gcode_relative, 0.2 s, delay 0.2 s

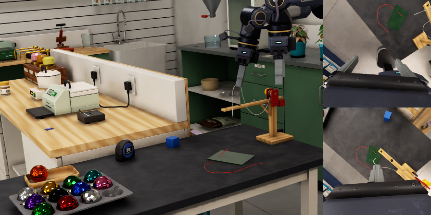R 575 92 249, 23 12 -97, 1 -99 -12, 0. L 429 272 303, 0 0 -100, 0 -100 0, 110. Camera 342 1729 575, 29 -93 -23, -96 -28 -7

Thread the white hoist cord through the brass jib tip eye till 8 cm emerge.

T1 G91 G1 X0.0 Y0.0 Z0.0 A0.0 B0.0 C0.0 S0.1
